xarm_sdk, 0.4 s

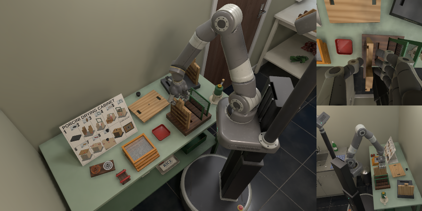R 386 -194 228, -4 -4 -100, -70 -71 5, 32, tips 0 -29 176, 30 26 178, 0 26 178, -30 26 178. Base. Camera 371 781 1357, 9 -63 -77, -99 -13 -1
arm.set_servo_cartesian([385.7, -194.0, 228.5, 176.9, 0.1, -44.7])
arm.set_gripper_position(178)
arm.move_thumb(0.0, -28.8, 175.6)
arm.move_index(30.3, 26.2, 177.9)
arm.move_middle(0.0, 26.3, 178.1)
arm.move_ring(-30.3, 26.2, 178.1)
base.move(0.0, 0.0, 0.0)

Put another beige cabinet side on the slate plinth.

arm.set_servo_cartesian([385.1, -194.4, 218.1, 177.0, -0.1, -44.7])
arm.move_thumb(0.0, -29.0, 175.5)
arm.move_index(30.3, 25.8, 177.8)
arm.move_middle(0.0, 25.7, 178.0)
arm.move_ring(-30.3, 25.6, 178.0)
